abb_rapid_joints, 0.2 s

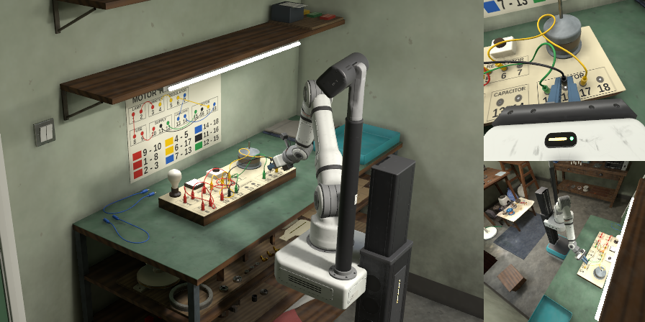R joints 45 41 110 -57 -31 31, 587 -393 89, 77 -16 -61, -20 -98 1, 11. Torso joints 522. Base. Camera -1007 1899 1337, 56 -73 -40, -79 -61 1
MoveAbsJ [45.2,40.7,110.1,-57.4,-31.1,30.9], vmax, fine, tool0;
g_MoveTo 11.3;
Set_torso [521.9];
Set_base [0.0,0.0,0.0];

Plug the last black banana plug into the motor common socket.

MoveAbsJ [45.1,41.5,110.0,-56.3,-31.4,29.7], vmax, fine, tool0;
g_MoveTo 0.0;
